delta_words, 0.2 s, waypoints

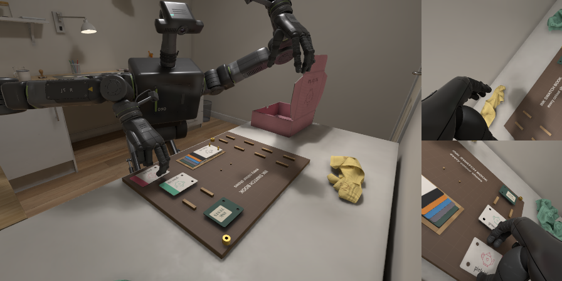R -148 323 517, 0 100 0, 80 0 -60, 51, tips 15 13 124, 24 80 125, 6 80 125, -10 40 66, -21 39 59. L 214 53 653, 0 100 0, -47 0 88, 96, tips 15 12 123, 21 -106 124, 4 -106 125, -13 -107 122, -28 -104 102. Camera 1121, 2 42 91, 100 -4 0

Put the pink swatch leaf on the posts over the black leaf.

R down 4 away 1 tipaway 0 close 1t500501500i500500500m500500500r500500500l499501499 L right 0 tipaway 0
